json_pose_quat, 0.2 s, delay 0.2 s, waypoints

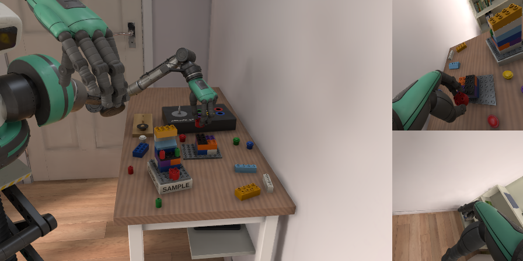R 536 -2 385, 0 0 -100, 100 0 0, 96, tips 15 -12 123, 21 106 124, 4 106 125, -13 107 122, -28 104 102. L 393 567 96, 1 0 -100, -94 33 -1, 23, tips 15 -26 124, 25 -64 126, 6 -65 125, -10 -43 55, -22 -42 50. Base. Camera 905 -316 537, -46 78 -43, 85 53 4
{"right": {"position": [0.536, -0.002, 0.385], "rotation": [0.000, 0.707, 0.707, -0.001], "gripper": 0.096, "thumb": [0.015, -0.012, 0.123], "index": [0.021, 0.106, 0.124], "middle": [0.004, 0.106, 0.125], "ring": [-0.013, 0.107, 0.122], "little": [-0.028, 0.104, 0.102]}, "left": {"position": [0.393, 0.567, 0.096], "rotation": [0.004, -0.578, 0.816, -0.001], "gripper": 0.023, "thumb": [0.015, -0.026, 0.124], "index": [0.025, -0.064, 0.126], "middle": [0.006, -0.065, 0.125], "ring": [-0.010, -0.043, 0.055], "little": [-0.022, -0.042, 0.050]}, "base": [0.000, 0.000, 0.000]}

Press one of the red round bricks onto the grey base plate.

{"right": {"rotation": [0.000, 0.707, 0.707, 0.000]}, "left": {"position": [0.389, 0.539, 0.102], "rotation": [0.001, -0.450, 0.893, -0.004], "gripper": 0.009, "thumb": [0.020, -0.060, 0.111], "index": [0.021, -0.045, 0.119], "middle": [0.005, -0.052, 0.119], "ring": [-0.010, -0.042, 0.056], "little": [-0.021, -0.041, 0.051]}, "base": [0.001, 0.000, 0.000]}
